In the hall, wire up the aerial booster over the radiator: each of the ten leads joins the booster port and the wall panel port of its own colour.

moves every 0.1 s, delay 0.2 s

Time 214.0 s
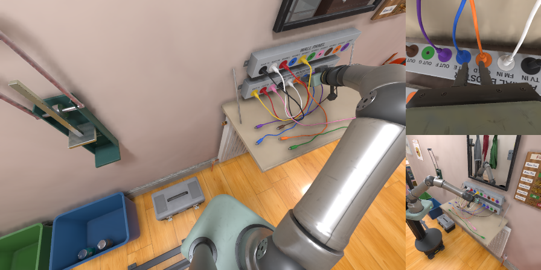C558 R633628415495564577406523475021e590559299

R546495495501518504500
R545498490501519503500
R543498487501519503500
R542500483501518503500
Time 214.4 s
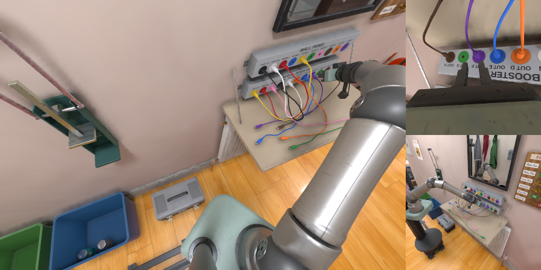C558 R653625414513563577402518502021e592563302

R541501480501518503500
R540501477501519503500e498504504
R539502475501519503500e498505505
R539504472501518503500e500505504
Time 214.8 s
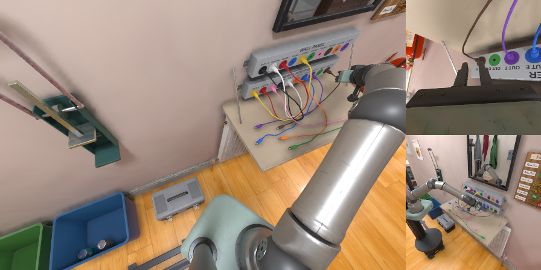C558 R672625407530563571405513529021e592565303

R538505470501518503500e502506504
R537505469501518504500
R537507467501518504500
R538509467501518503500
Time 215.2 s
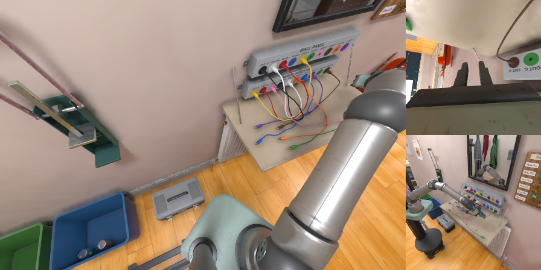C558 R689627395546564562417507555021e593568304

R537510468501518503500
R534512472501516503500
R530514477501514502500
R522514485500510501500
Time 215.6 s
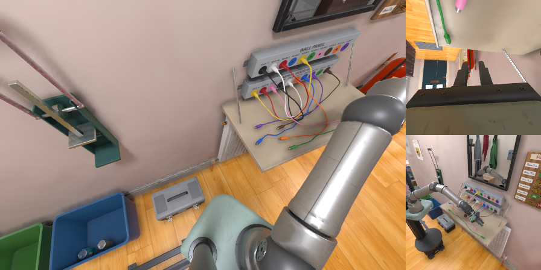C558 R705631380557566549434502575021e597574306

R515512492500507501500
R509506496
R503503499
hold
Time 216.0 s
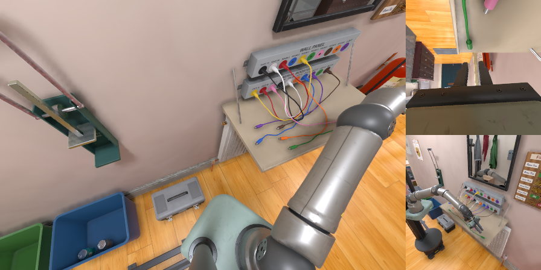C558 R714637375562567541445500584021e601582307

hold
R502505501
R504511503
R507517505
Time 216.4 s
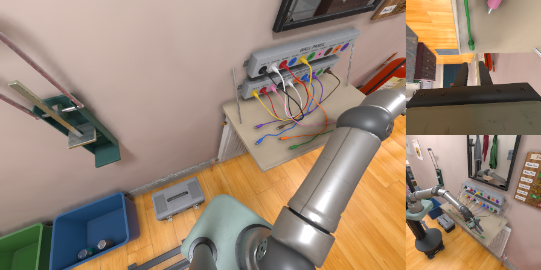C558 R715637375562567541445500584021e601582307

R509519507
R507521504
R503521502
R500515501
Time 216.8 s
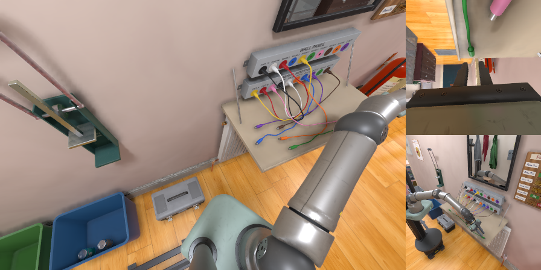C558 R718645377562567541445500584021e605591307

R500511500
hold
R500501500500499500500
hold
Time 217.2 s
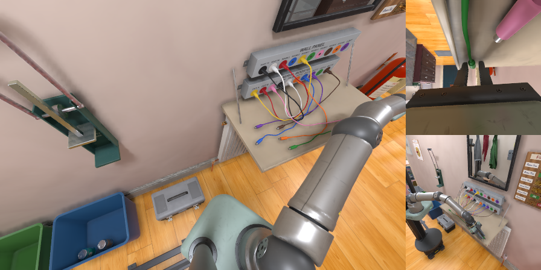C558 R718651377562567541445500584021e606593308

R500501500500500500479
hold
hold
hold
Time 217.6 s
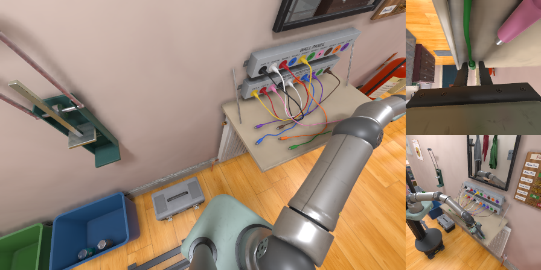C558 R718651377562567541445500583012e606593307

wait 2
R499494500500499500500
R496485499499497499500
R489476498498494497500e488473499
R482473497497491496500e484463497
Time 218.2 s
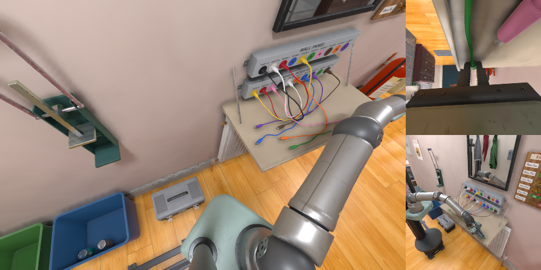C558 R718649377562567542444500583012e605590307

R475472497496488495500
R471473497495486494500
R469477500495485493500
R470480502495485493500
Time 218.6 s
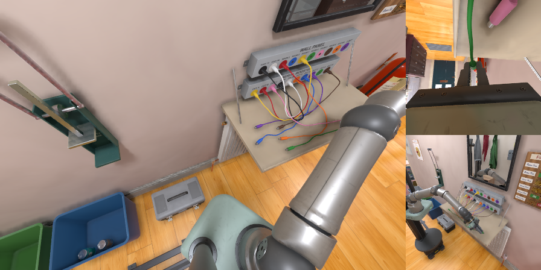C558 R709637376559564548432508573012e598571303

R471482504495484493500
R472484507496484493500
R474487509496484493500
R475490510496484493500
